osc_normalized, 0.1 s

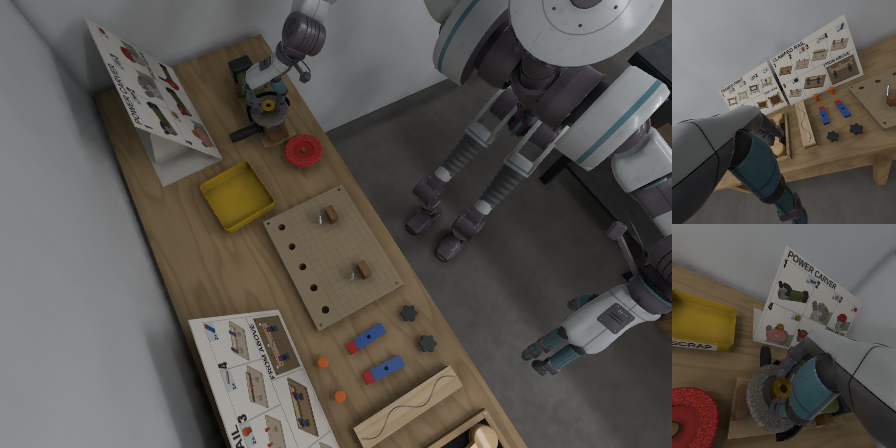R 537 -523 979, 0 -3 -100, 76 -64 2, 33, tips 23 29 153, 34 82 155, 9 83 154. L 549 381 1122, 0 0 -100, -100 0 0, 119, tips 21 14 152, 30 -130 154, 6 -130 154. Base. Camera 925 154 1868, -28 -27 -92, -72 69 1

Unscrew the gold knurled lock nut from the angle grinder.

[0.003, 0.004, 0.001, 0.008, -0.010, 0.020, 0.46, 0.000, 0.000, 0.000, 0.001, -0.010, 0.001, 0.000, 0.000, 0.000, 0.000, 0.000, 0.000, 0.000, 0.000, 0.000, -1.00, 0.000, 0.000, 0.000, 0.000, 0.000, 0.000, 0.000, 0.000, 0.000, 0.000, 0.000, 0.000]
